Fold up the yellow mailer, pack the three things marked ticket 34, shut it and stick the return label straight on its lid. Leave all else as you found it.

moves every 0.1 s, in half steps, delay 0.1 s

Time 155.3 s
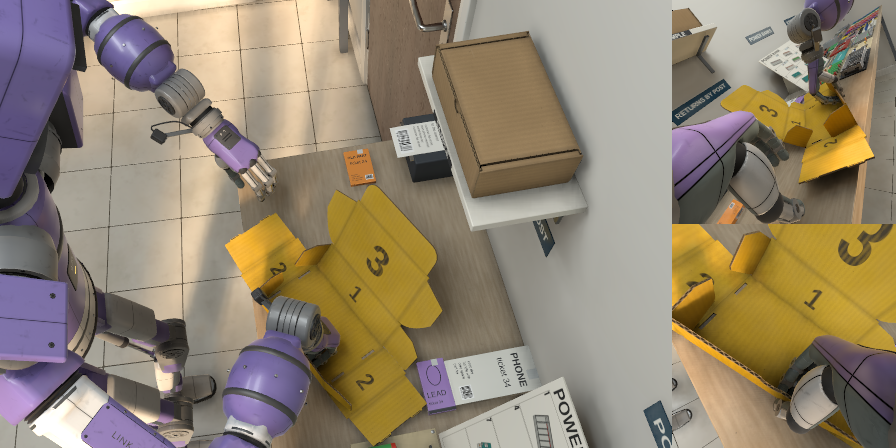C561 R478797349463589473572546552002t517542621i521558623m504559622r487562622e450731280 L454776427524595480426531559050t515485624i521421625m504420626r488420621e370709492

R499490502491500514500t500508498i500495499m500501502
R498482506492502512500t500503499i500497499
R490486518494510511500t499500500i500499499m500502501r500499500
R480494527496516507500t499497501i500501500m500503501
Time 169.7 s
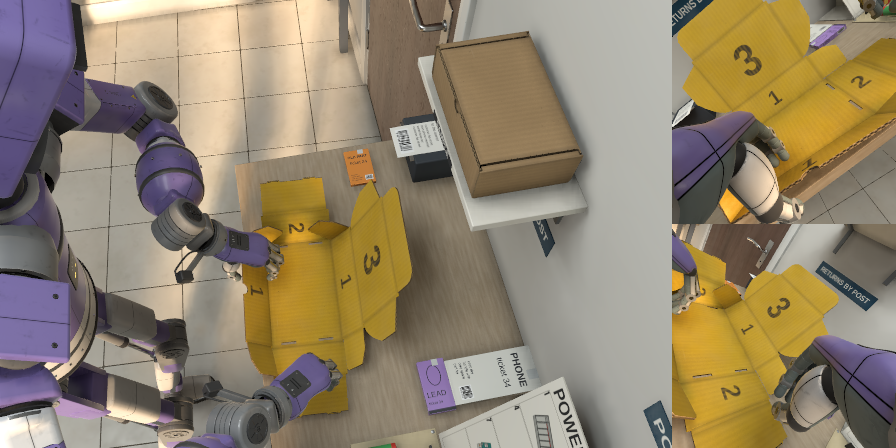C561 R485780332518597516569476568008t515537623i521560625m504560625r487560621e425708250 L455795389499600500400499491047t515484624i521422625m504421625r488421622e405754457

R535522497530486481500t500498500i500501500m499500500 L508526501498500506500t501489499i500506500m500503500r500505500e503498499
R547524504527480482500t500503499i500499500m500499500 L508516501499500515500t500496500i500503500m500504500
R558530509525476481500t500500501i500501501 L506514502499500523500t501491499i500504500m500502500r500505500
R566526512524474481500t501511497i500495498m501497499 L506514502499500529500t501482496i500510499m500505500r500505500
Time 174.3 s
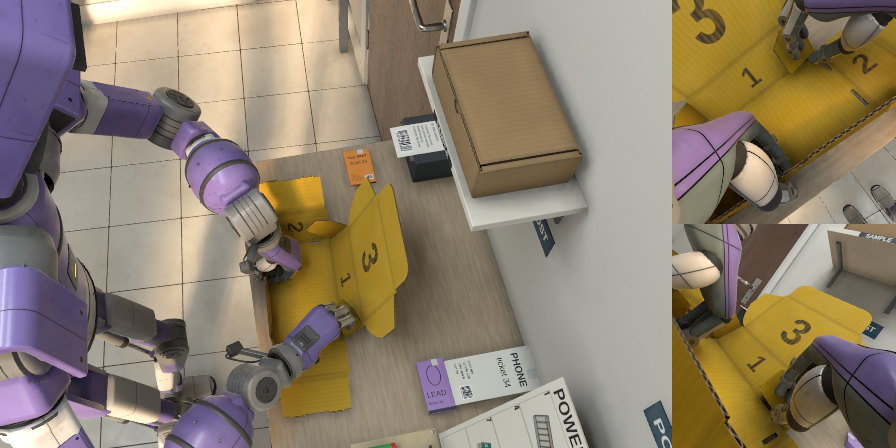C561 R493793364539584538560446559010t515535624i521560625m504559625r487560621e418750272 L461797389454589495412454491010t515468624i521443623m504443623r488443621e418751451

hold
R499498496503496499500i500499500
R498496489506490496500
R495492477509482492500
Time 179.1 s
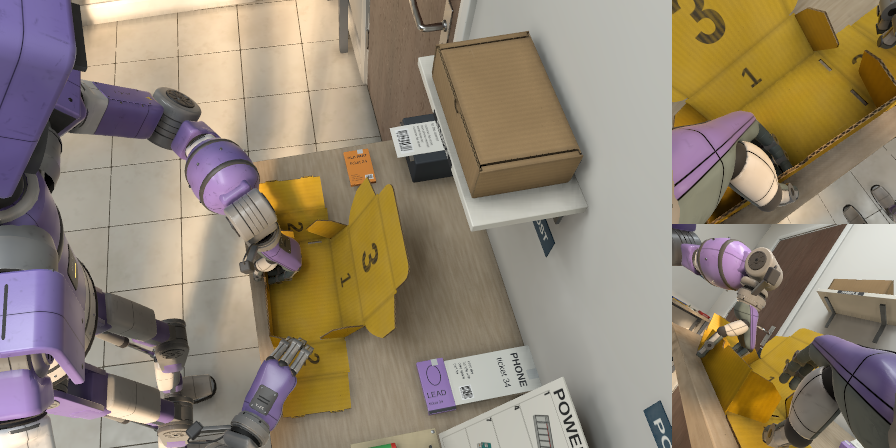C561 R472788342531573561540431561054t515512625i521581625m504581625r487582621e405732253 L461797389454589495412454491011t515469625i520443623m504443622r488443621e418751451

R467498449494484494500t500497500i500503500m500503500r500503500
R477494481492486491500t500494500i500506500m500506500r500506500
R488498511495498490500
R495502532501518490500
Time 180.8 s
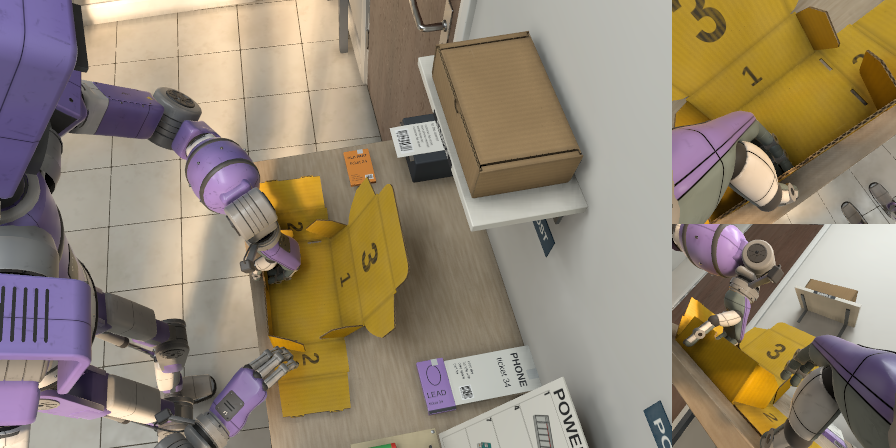C561 R466790341553567552547426547066t515506625i521587625m504587625r487588621e381742261 L460796390452587495413452490014t515469625i521440624m504439624r488442622e418751451

L513468500496500530500e537480483
L513468500496500530500e541474485
R502502501 L513472500497500528500e541468491
R511502506 L510480501497500520500e534472495
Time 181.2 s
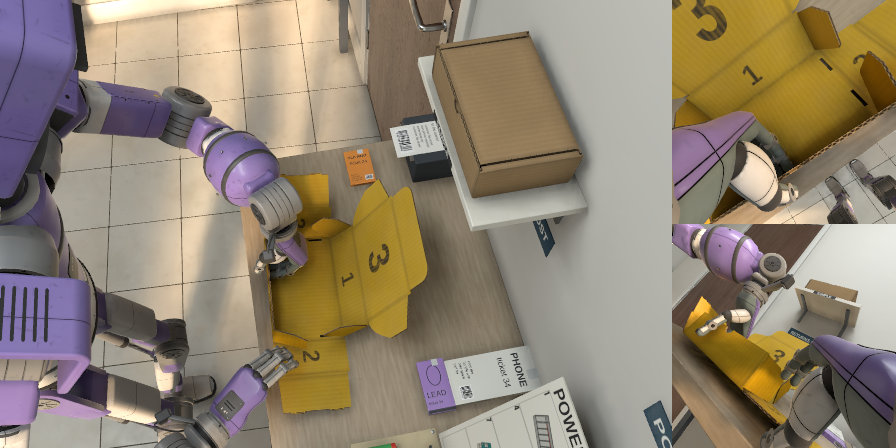C561 R466790341553567552547426547066t515506625i521587625m504587625r487588621e381742261 L462790390437577492423436491015t515469625i521439625m504438624r488441622e425747449

R522502510 L506488500497500514500e522480497
R534502512500498500500 Le511490499
R542500514500496500500
R540502514500496500500
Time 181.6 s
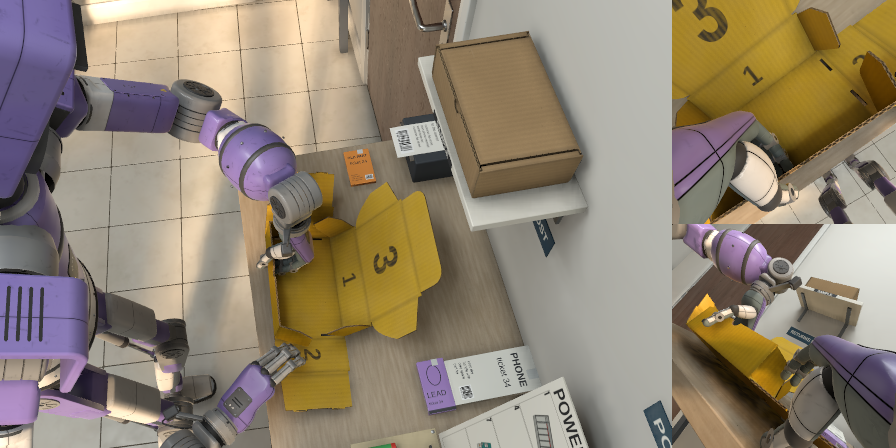C561 R470790343552567553547426548066t515506625i521587625m504587625r487588621e385744262 L463786390429570491430429492015t515469625i521439625m504438625r488441622e430742449

R530502510500496500500
R517502506 L496506499501500498500
L494512500501500492500e496496511
L489522501502500482500
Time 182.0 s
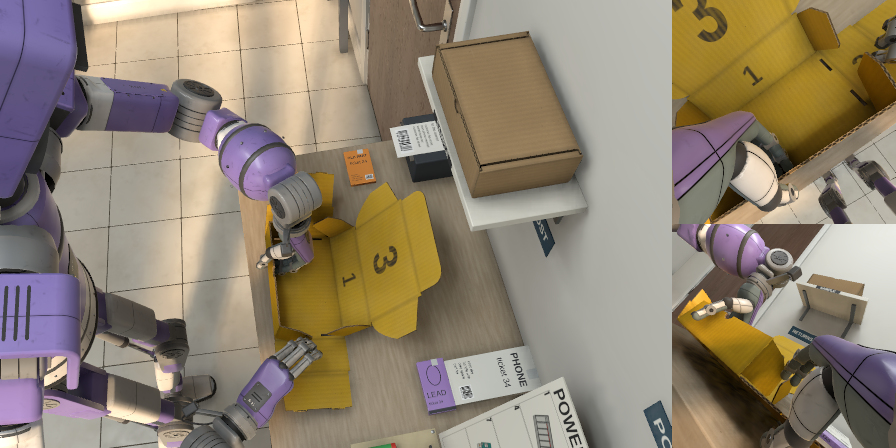C561 R477791345551567554546426549066t515506625i521587625m504587625r487588621e392746263 L463787390430571491430429492016t515469625i521439625m504438625r488441622e430742449

L485530499503500473500t500499500r500501500
L479536499505500466500r499500500
L479536499504500463500t500501500i500499500r500499500
L479532499503500465500t500501500i500498500m500499500r500498500
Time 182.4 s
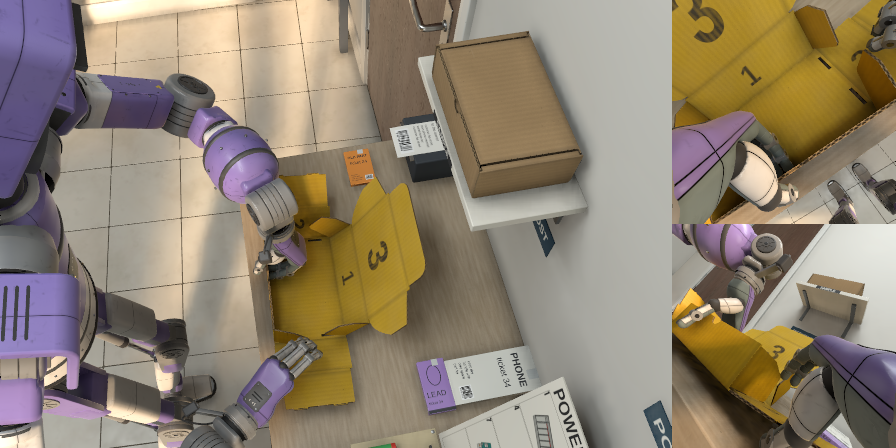C561 R477791345551567554546426549067t515506625i521587625m504587625r487588621e392746263 L461792390444582493418443491016t514470625i521439625m504438625r487441622e425744453

L482528498504500470500t500502500i500498500m500498500r501498500
R499494502500496500500 L484522499503500478500t500502500i500496501m500497500r500497500
R500488506500492500500t499502500 L485518499503500486500m500496500r500497500
R500476513500482500500 Lt500501499i500494501m500495500
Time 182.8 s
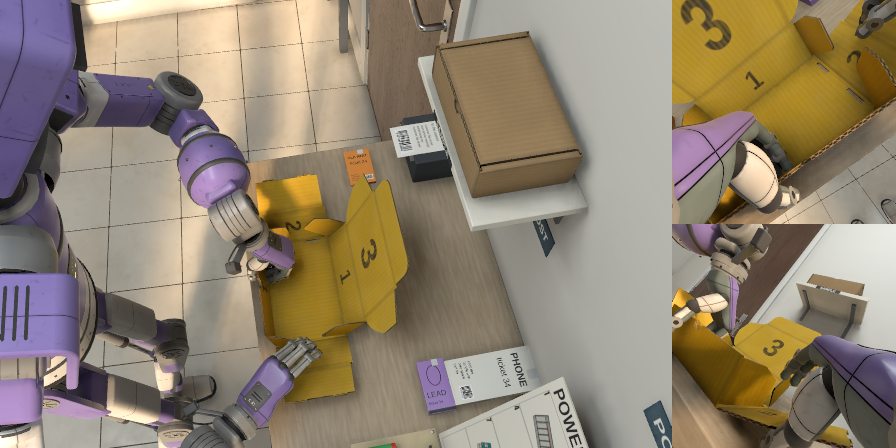C561 R476791345551567554546426549068t515505624i521587625m504587625r487588621e392745263 L459797389464593495407464489020t515473625i521439624m504438624r488438622e419747457

R499468516500476500500t499501500i500502500m500502500r500502500 Lm500495501
R498466518500474500500 L494516500501500504500i500493502m500495502
R499468523500476500500t499499500i500503500m500503500r500503500 Li500493503
R498472525500478500500t499498500i500503500m500503500r500503500 Lt500497500r500499500
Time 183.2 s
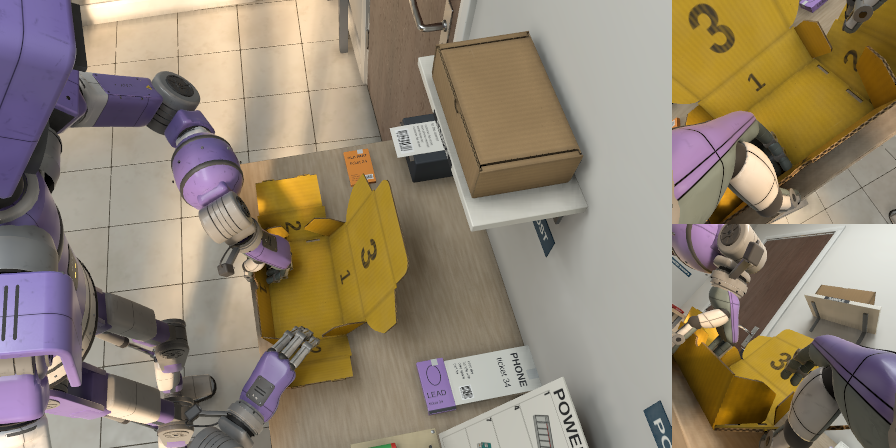C561 R476785348543567561538426555070t515504624i521589626m504589625r487589621e402739258 L459797389468595496406468489023t515475624i520438623m504436623r487436622e417747457

R497476527500480500500 Lt501492499i501497502m500497502r500501500
R499478529500484500500t500498500i500503500m500504500r500503500 Lt501487497i501500500m500499501
R500478532499488502500i500503500r500503500 Lt501487497
R500482532t501499501i500504500m500504501r500504500 Lt500494499i500498501
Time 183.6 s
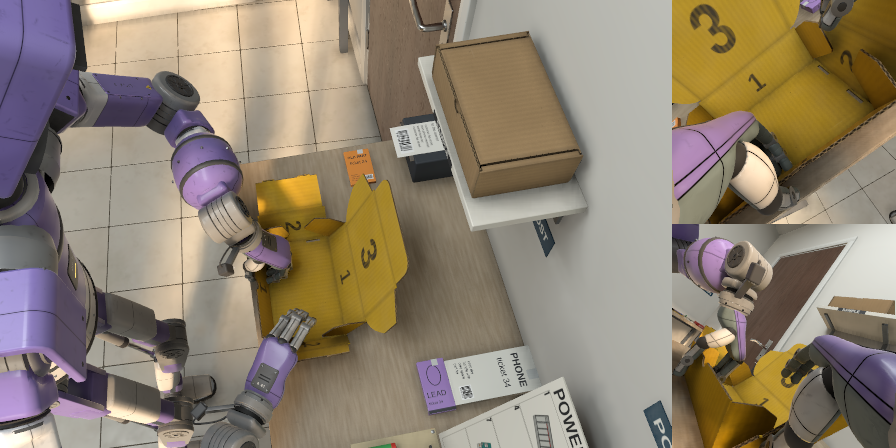C561 R475780354534567566530426560079t514498624i521592626m504592625r487593621e411735256 L459797389468595496406468489017t516470624i521439623m504436623r487437622e417747457

R499484534t502500501m500503500 Lt500501501i500497502m500497502
R497490533t502499501i500504500m500504500r500504500 Lt500504501i500496502
R499492534i500504500m500504500r500504500 Li500495502m500496502
R498496531 Lt500502501
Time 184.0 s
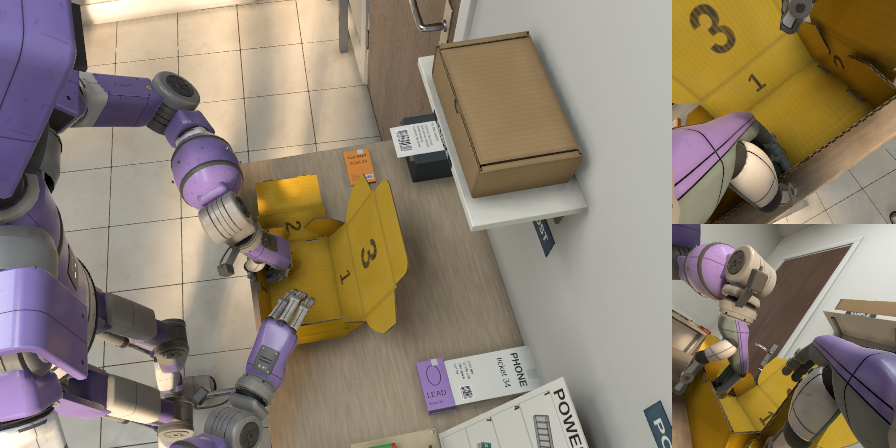C561 R474777360532567567529426561089t514493624i521597626m504597625r487597622e414736258 L459797389469595496406468489015t515468623i520439623m504437623r487437622e417747457

R499500527t503503501 Lt500502501i500494502
R500502519t503505502 Lm500495502
Rt505507502
R501502504t505509503 Lt500500499i501494502
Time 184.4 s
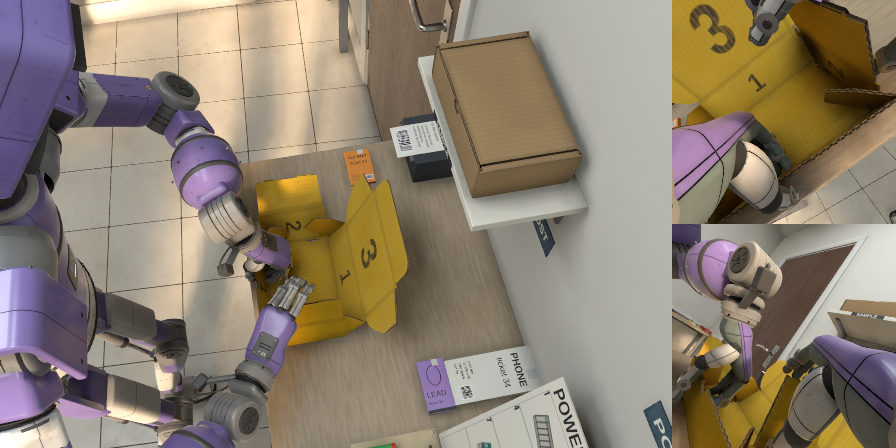C561 R474776365532568566529426561096t512488623i521600626m504599626r487600622e415738260 L459797389469595496406468489020t515472625i520438623m504436623r487437622e417747457

Rt506510503
Rt506511503
Rt506511502 Lt500498500m500496502
Rt506512502 Lt500494499i500496501m500497501
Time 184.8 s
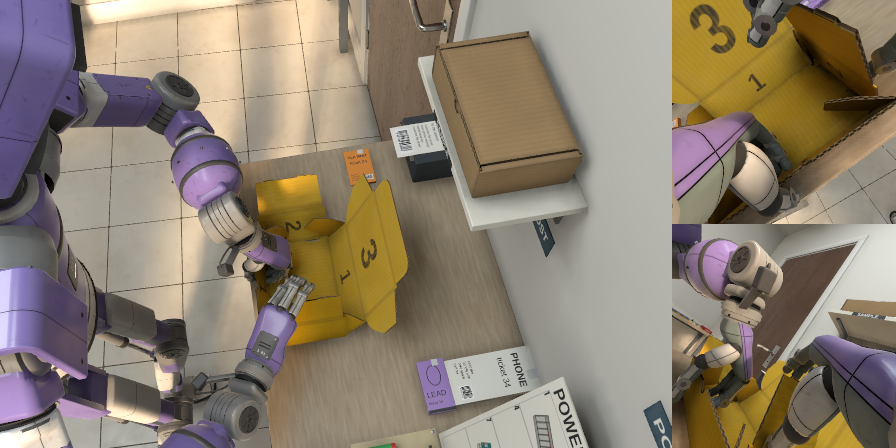C561 R474777365532568566529427562095t513490624i521600626m504599626r487600622e415738260 L459797389469595496406468489021t515473624i520439623m504436623r487437622e417747457

Lt501490498i500499501m500498501
R501500504504500499500t501502500i500502499 Lt501489498
Rt499495499i500510496m500506498r501502499 Lt500492498m500499501
Rt501486494i500519490m500515493r500511496 Lt500495499
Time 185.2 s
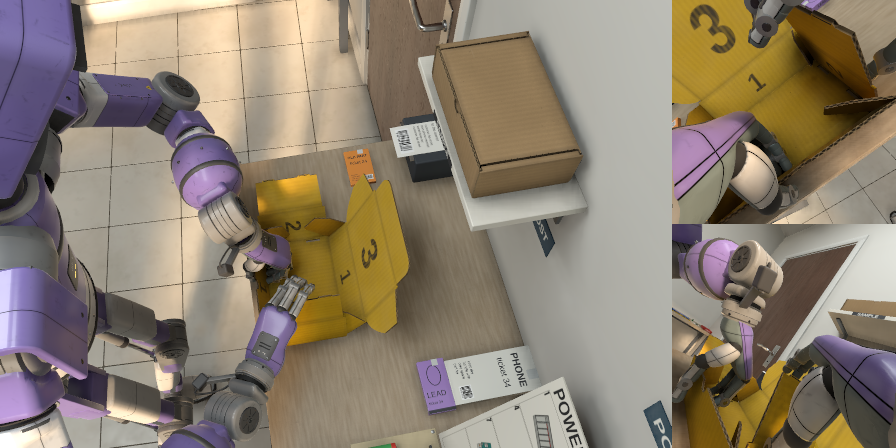C561 R474777365532568566528426561094t514490623i521600625m504599626r487600622e415738260 L459797389469595496406468489016t516468623i520438623m504436623r487437622e417747457

Rt502479488i500525484m500522488r500522490 Lm500500501
Rt504481487i499517488m500521487r500524487
Rt501488490i500512491m500514491
R500500500500500500500t499494494m500510494r500510492
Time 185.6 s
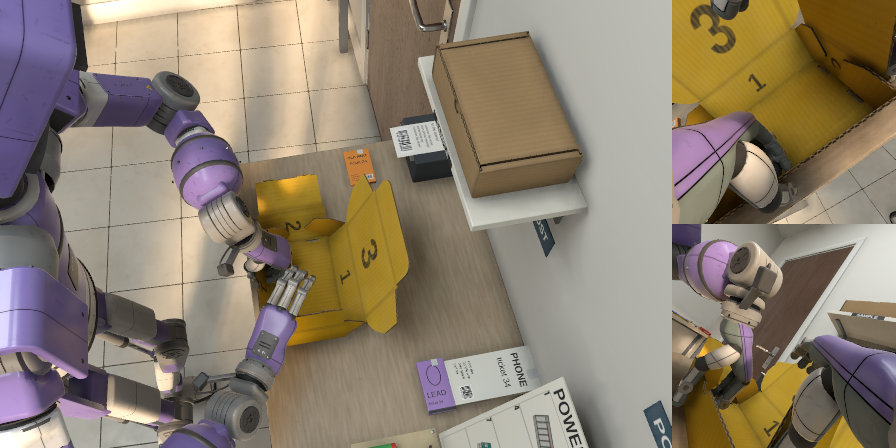C561 R474777366532567567528426561096t514469612i521624611m504621615r487620613e415739260 L459797389469595496406468489013t516466623i520439623m504437623r487437622e417747457

Rt498497496r500506495 Lt500498500
Rt499498497m500503498r500504497
Rt500499498 Lt500499500m500497501
Rt502499499 Lt499502500i501496501
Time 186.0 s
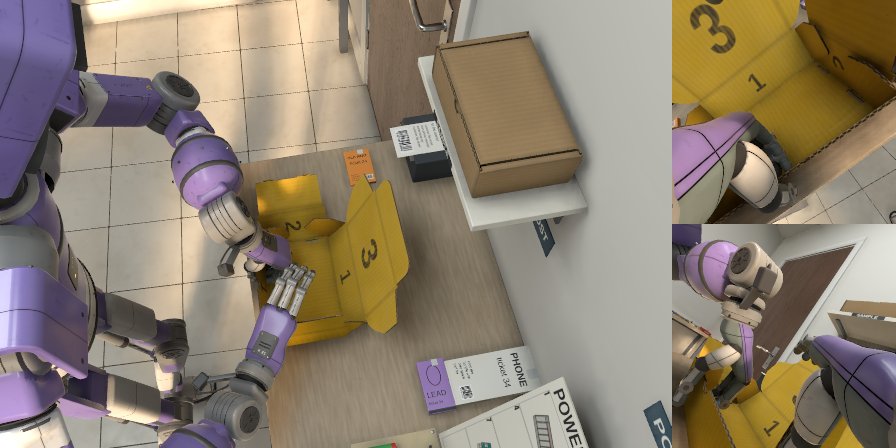C561 R474777366532567567528426561096t512463605i521629607m504630609r487631604e415739260 L459797389469595496406468489014t516467623i520439623m504437623r487437622e417747457

R492494499t503500499 Lt499503501i501495502m500496502
R482488498t503500499 Lt499503501
R475480492497500508500t503500500 Lt500502501i500494502
R474476485494502517500t502500500 Lt500501500m500496502
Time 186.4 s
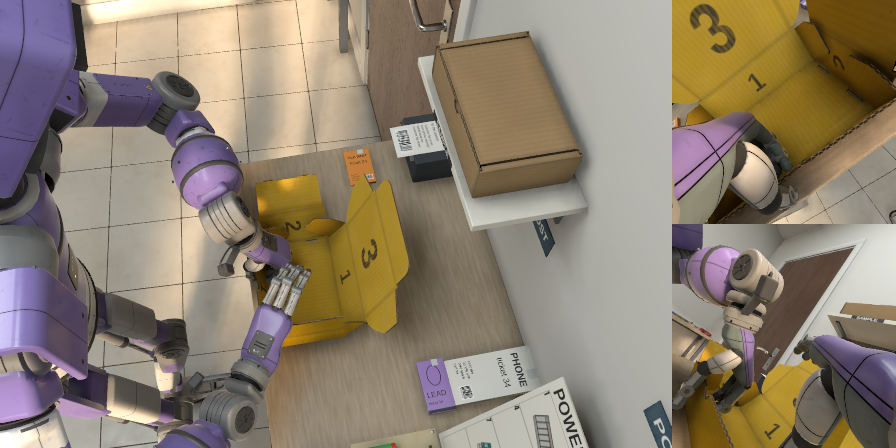C561 R471775365531567567529426561096t515463605i521629607m504630608r487631604e413738259 L459797389468595496406468489019t515471624i521439623m504437623r487437622e417747457

R484476478491502526500t501500501 Lm500496502
R496480475488502534500t499500501
R506486477488502534500
R508490477489502532500t499500500 Lt501497500i501496502
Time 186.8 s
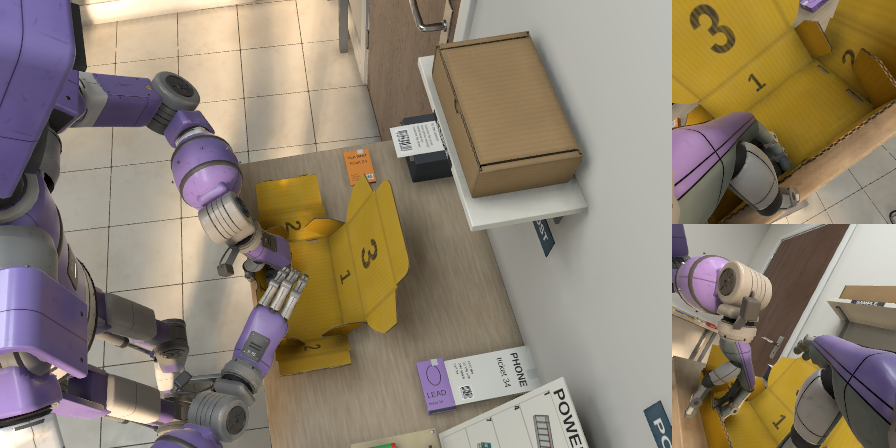C561 R468771360518577561543438565096t515463606i521629607m504630608r487631604e416728254 L459797389468595496406468489020t515473624i520438623m504436623r487437622e418747457

R505490480492500529500 Lt501495499
R506490481492500525500 Lm500497502
R505492485493500521500 Lt500497499
R505494487494502519500 Lt499500500
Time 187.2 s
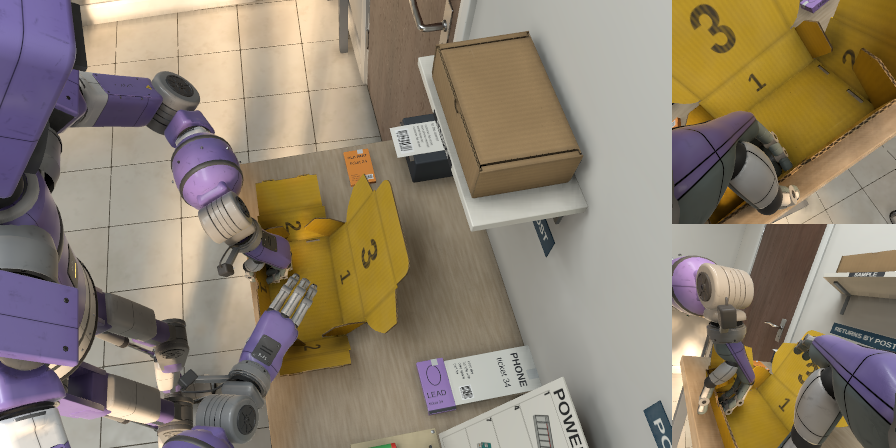C561 R469769356504583556555451568096t515463606i521629607m504630608r487631604e425714251 L459797389468595496406468489017t516470623i521439623m504437623r487437622e417747457

R502496488494502517500 Li500495502m500496502
R505496487494502519500 Lt499501501
R507494486493502521500 Li500494502
R509494486493502521500
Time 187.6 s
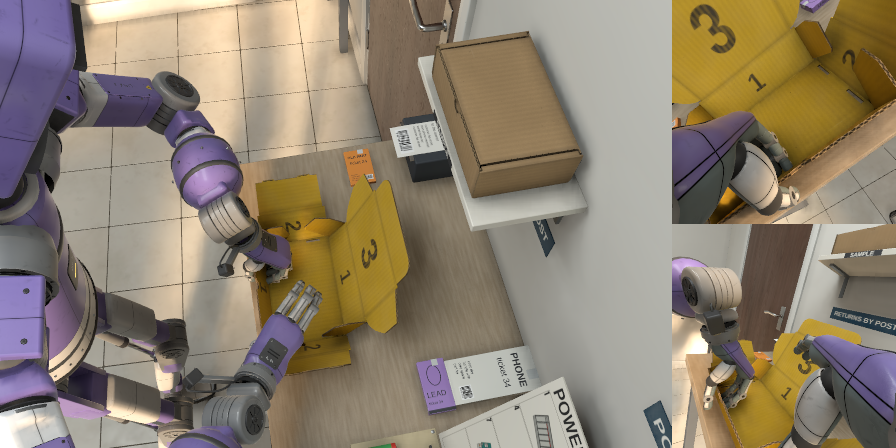C561 R469768353493585553562462569096t515463606i521629607m504630608r487631604e430704252 L459797389468595496406468489019t515472624i520439623m504437623r487437622e417747457

R511496485495506521500 Lt501500500m500495502
R521502482497516522500 Lt500499500i500493502
R532506481500524523500
R539510486506532521500 Lt500499500
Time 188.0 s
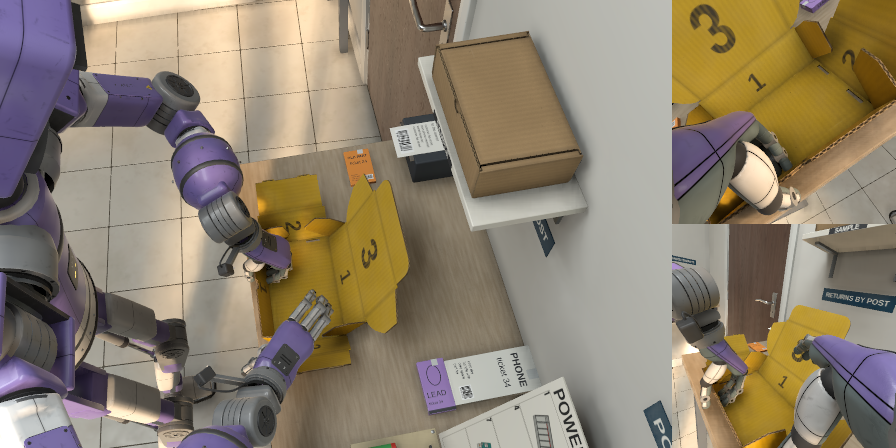C561 R472767350484584551572474564096t515463606i521629607m504630608r487631604e435694254 L459797389468595496406468489021t515473625i520438623m504436623r487437622e417747457

R544512490509536518500
R542516487508536513500
R543514485509534511500
R545514486508536513500
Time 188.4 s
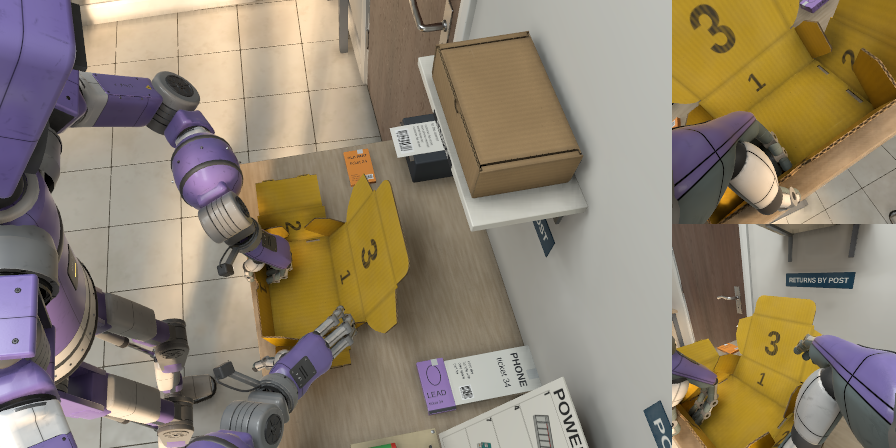C561 R481770348488580559588481544096t515463606i521629607m504630608r487631604e432702252 L459797389468595496406468489021t515473625i520438623m504436623r487437622e417747457

R546512488510538514500e487542502
R546512490511538512500e489538502
R544512490511538512500
R543514491509538516500
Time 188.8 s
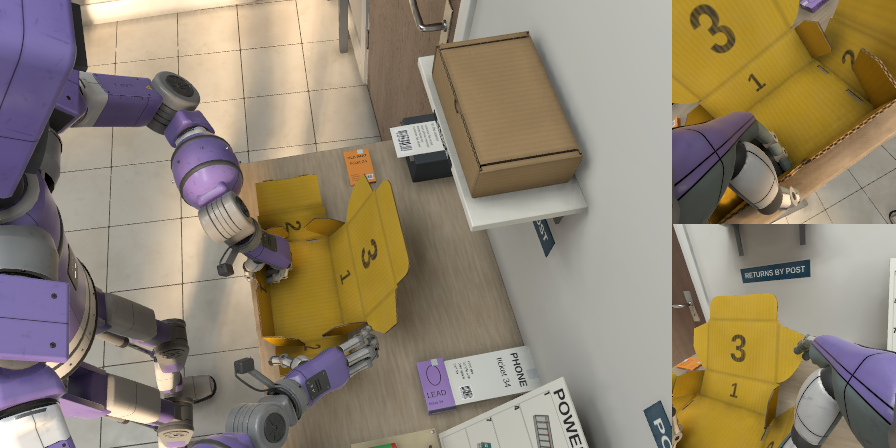C561 R490772346497575567598488518096t515463606i521629607m504630608r487631604e429711252 L459797389468595496406468489021t515473625i520438623m504436623r487437622e417747457

R538516500507534517500
R530522517504530525500
R519526530500522530500
R511526542499514534500
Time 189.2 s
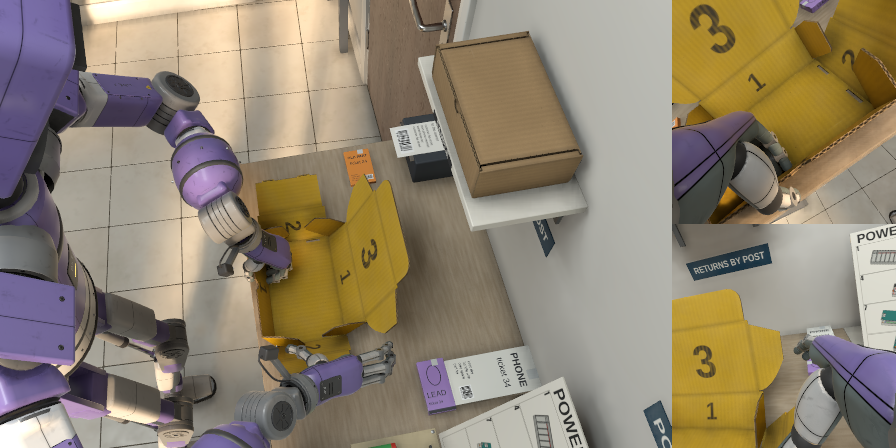C561 R497776347501571570600503495096t515463606i521629607m504630608r487631604e430718255 L459797389468595496406468489021t515473625i520438623m504436623r487437622e417747457

R505526542497508533500
R499520534496504524500
R499512521497502514500
R499504510497500508500
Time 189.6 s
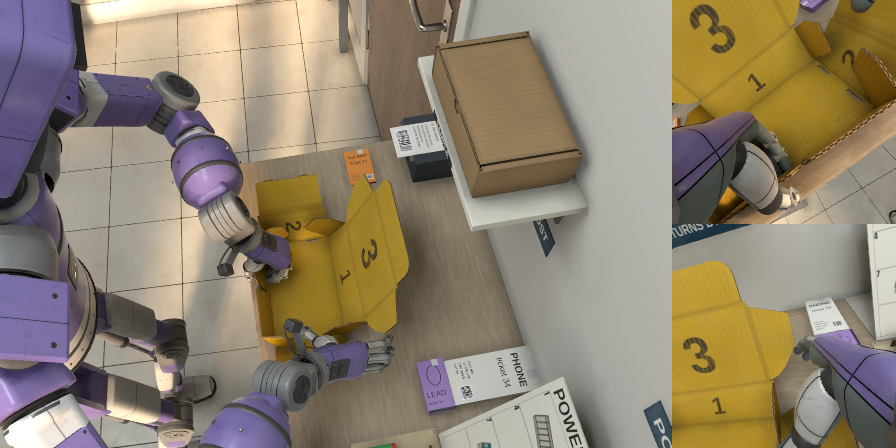C561 R497781355491572569597522489096t515463606i521629607m504630608r487631604e439721262 L459797389468595496406468489021t515473625i520438623m504436623r487437622e417747457

hold
R500500500500500500500
hold
hold
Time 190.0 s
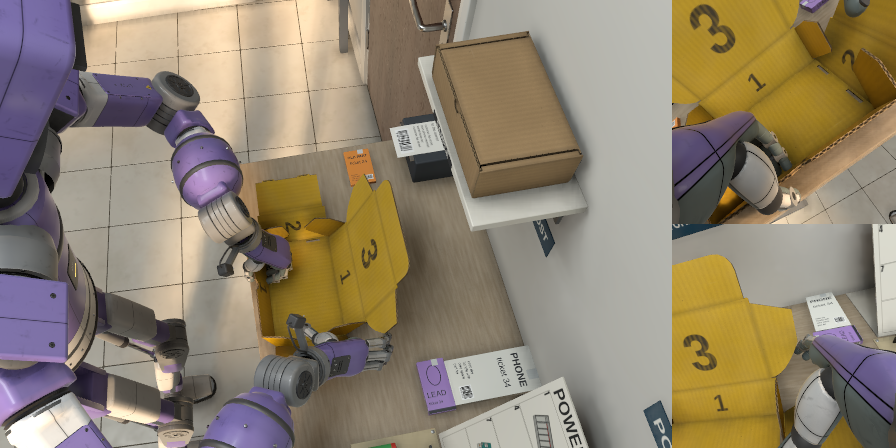C561 R497781356490572568596524489096t515463606i521629607m504630608r487631604e440721263 L459797389468595496406468489021t515473625i520438623m504436623r487437622e417747457

L496516501499500508500t500498499i501495502
R502502501 L499516502499498515500t501492498i500498501m500498501
R497512508504500501500 L501516503499498521500t502481494i500503499m500501500
R492524516508502501500 L504516501498498525500t503470489i500510497m500504500
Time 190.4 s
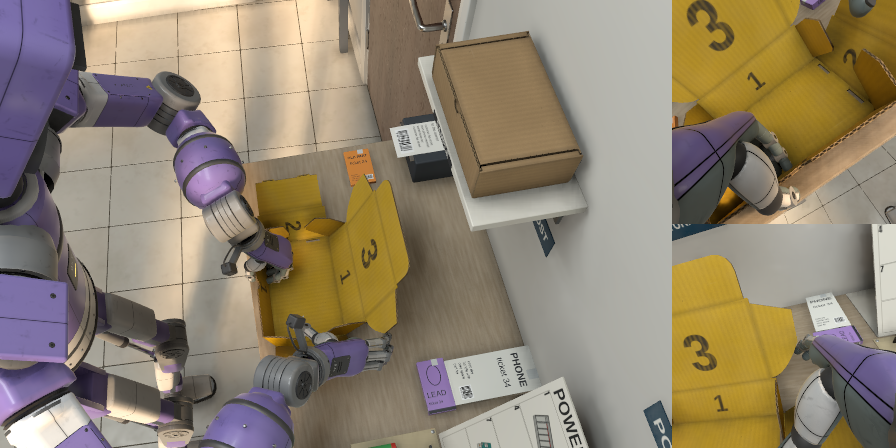C561 R497781356490572568596524489096t515463606i521629607m504630608r487631604e440721263 L459797389465593495407464488017t516470624i520439623m504437622r487437622e418747457

R486532529512504502500 L502516501499498523500t503468485i500515495m500506499
R480534540514504503500e498538518 L499514502498496518500t502479489i500515494m500505499r500500499
R476528547514504503500e497538520 L497514501499498515500t502479490i499516494m500505499r500503499
R474520546511504499500 Lt502482492i499514495m500504500r500505499
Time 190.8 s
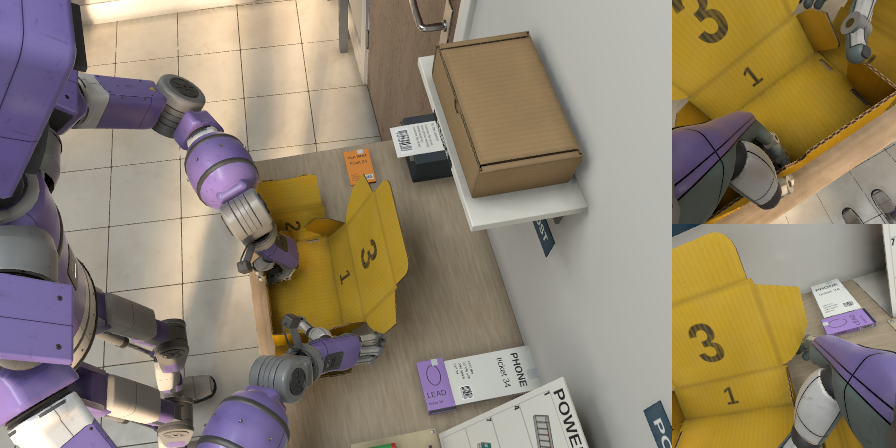C561 R494787362490566574596527489096t515463606i521629607m504630608r487631604e439727266 L460797389456589493412455487000t516458620i521443622m505442622r488439621e421747455

R466508531508502496500 Lt502483493i499508498m500502501r500502501
R457504515505500491500 Lt501489496i500504499m500499501
R455500508504500489500 Lt500494499i500501500m500497502
R459502509505500487500t500503503i501496503m500497503r500497503 Lt500499500i500499500m500496502
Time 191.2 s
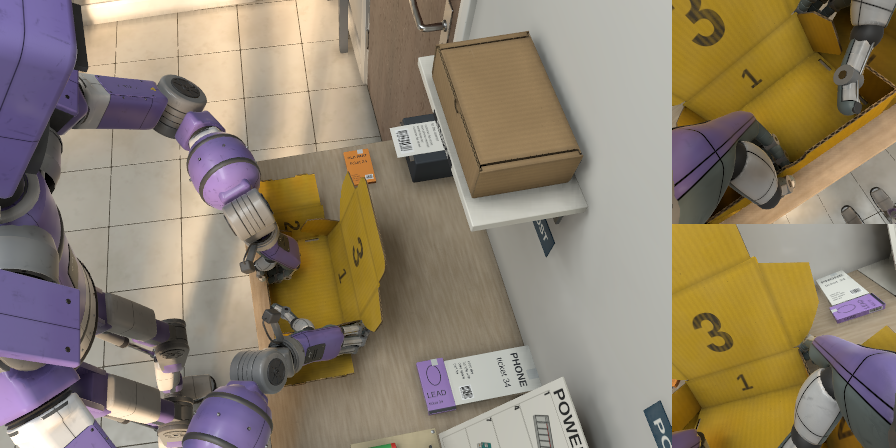C561 R486789367494562578597524489096t515463606i520631606m504630608r487631604e435734267 L461797389455589493412454487001t516459621i521443623m504443622r488441622e421746455

R470506509504500482500t500505504i501496503m500498501r500494506 Lt500501501i500497501m500495503
R478512509501500479500t500511508i501491506m500496502r500494505 Lt500503501i500496502m500494503
R489514509499498483500t500518510i501486508m500493502 Lt500503501i500495502m500493503
R494514506498496487500t499515508i501488507 L492514499498500506500t500504501
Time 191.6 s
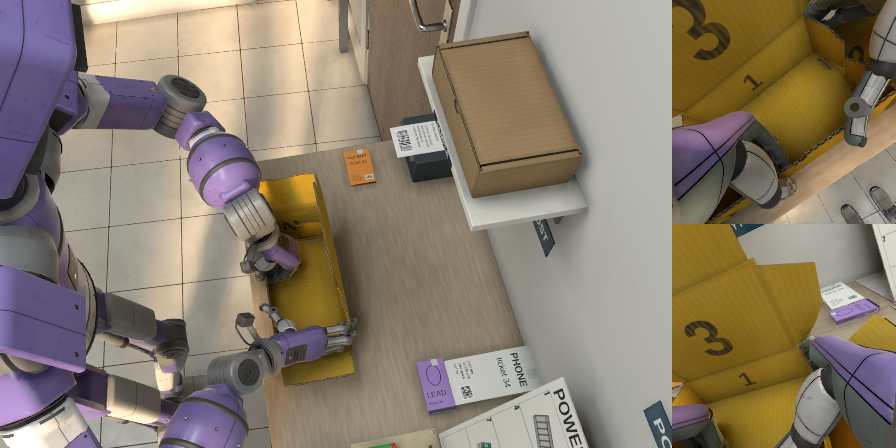C561 R482790368503561579598512487096t519467609i519631606m503630609r487625609e427739266 L460797390454589493412454487005t516463623i521443623m504443622r488441622e421746455

Rt496514508i502489506r500499501 L494514500t500504501i500494502
Rm501495502
R499512508498500495500t494513508i502492505
Lt499503500m500494503r500496500
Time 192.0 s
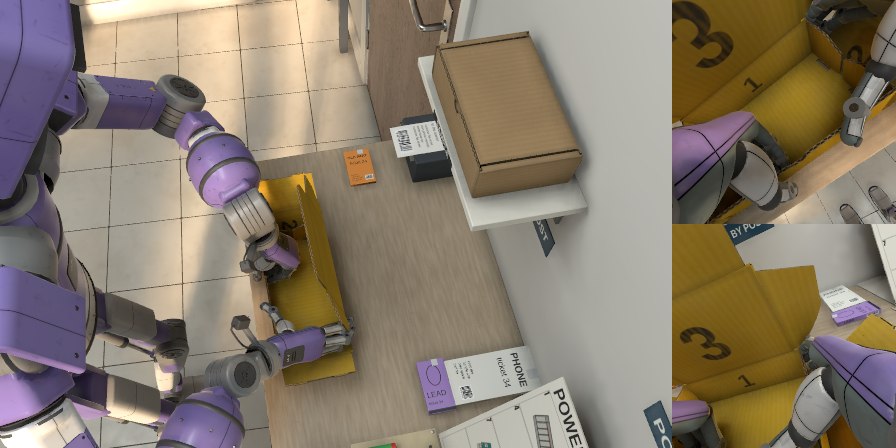C561 R481790367503561579599510488096t523470611i519626608m503627610r488624610e426740266 L460797390454589493412454487008t516466624i520443623m504443622r488441622e421746455

Rt493511506i502493505r500499500 Li501493503m500493504
Rt493508504i502495504m501497502 Lt500503500i501490503m500490504r500495500
Rt493506503i502496503 L492514499500500500500i501489503m500489504r500496500
Rt493505502m500498501 L490514499501498496500t500502501i501486503m500486504r500495500
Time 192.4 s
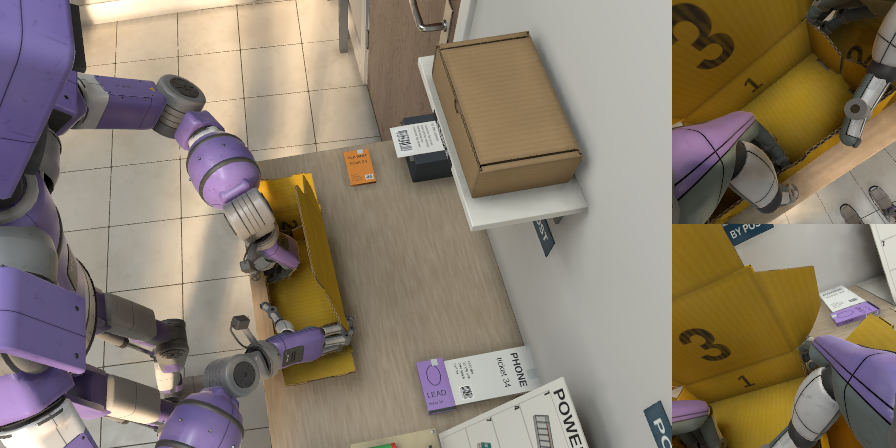C561 R481790367504561579599510488096t523470611i519627609m504627610r488623611e425740266 L460797390454589493412454487012t515470624i521443624m504443623r488438621e421746455

Rt493504502i502497502m500498501 L488514498501498490500t500503500i501483503m499483504r500493500
Rt493503502m500499501 L485514499502498488500t500502500i501483503m499483504e487504508
L484512499503498486500t500504500i501479503m499480504r500492501
Rt493505503 L485514499503498486500t500502500i501480503r500497501
